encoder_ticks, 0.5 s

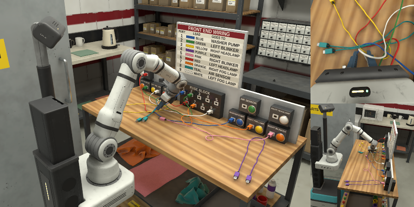R joints -1 26 98 35 69 -121, 565 130 42, -14 53 -84, 96 27 1, 28. Torso joints 362. Base. Camera -522 -926 748, 64 65 -41, 71 -70 0
2033,2342,3165,2444,2830,672,28,362,0,0,2048

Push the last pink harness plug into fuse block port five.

2107,2310,3194,2405,2884,586,28,362,0,0,2048
